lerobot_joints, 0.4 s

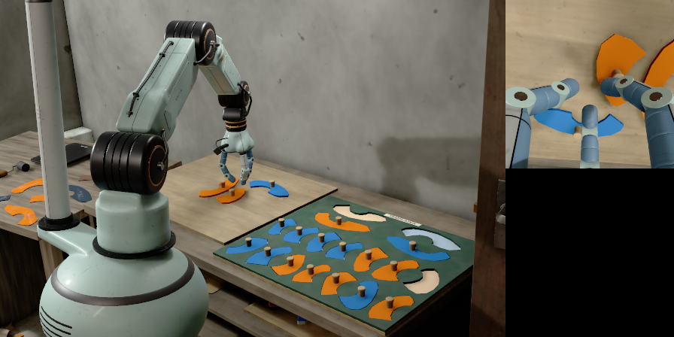R joints -28 53 73 -3 49 -36, 541 291 81, 0 0 -100, 41 91 0, 26, tips 0 -21 146, 19 10 146, -18 10 146. Torso joints 313. Base. Camera -707 -1081 817, 64 68 -36, 71 -70 -6
{"j1.pos": -27.9, "j2.pos": 53.5, "j3.pos": 73.1, "j4.pos": -3.3, "j5.pos": 49.0, "j6.pos": -35.8, "grip.pos": 18, "thumb_x.pos": 0.0, "thumb_y.pos": -21.2, "thumb_z.pos": 146.4, "index_x.pos": 18.6, "index_y.pos": 10.2, "index_z.pos": 146.2, "middle_x.pos": -18.0, "middle_y.pos": 10.5, "middle_z.pos": 146.4, "t1.pos": 313.4, "forward.pos": 0.0, "left.pos": 0.0, "turn_left.pos": 0.0}

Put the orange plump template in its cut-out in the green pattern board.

{"j1.pos": -31.1, "j2.pos": 57.0, "j3.pos": 67.5, "j4.pos": -3.4, "j5.pos": 51.1, "j6.pos": -29.3, "grip.pos": 18, "thumb_x.pos": 0.0, "thumb_y.pos": -21.2, "thumb_z.pos": 146.4, "index_x.pos": 18.3, "index_y.pos": 10.3, "index_z.pos": 146.2, "middle_x.pos": -18.0, "middle_y.pos": 10.1, "middle_z.pos": 146.4, "t1.pos": 313.4, "forward.pos": 0.0, "left.pos": 0.2, "turn_left.pos": 0.0}
